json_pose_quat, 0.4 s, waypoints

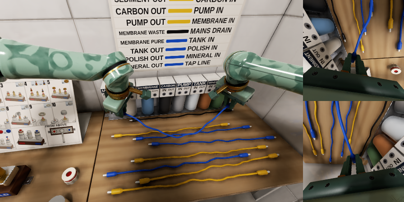R 583 -360 139, 21 -32 -92, 87 49 3, 13. L 568 75 145, 28 8 -96, -87 43 -22, 13. Base. Head -5 39. Camera 202 -7 490, 77 -6 -63, -8 -100 0
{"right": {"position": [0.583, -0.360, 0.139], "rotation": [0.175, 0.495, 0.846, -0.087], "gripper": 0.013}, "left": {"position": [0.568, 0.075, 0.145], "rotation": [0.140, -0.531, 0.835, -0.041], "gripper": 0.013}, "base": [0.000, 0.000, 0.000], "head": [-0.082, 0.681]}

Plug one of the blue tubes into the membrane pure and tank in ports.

{"right": {"position": [0.578, -0.323, 0.179], "rotation": [0.185, 0.293, 0.937, -0.050], "gripper": 0.000}, "left": {"position": [0.561, 0.034, 0.184], "rotation": [0.131, -0.341, 0.928, -0.077], "gripper": 0.000}, "head": [-0.084, 0.684]}
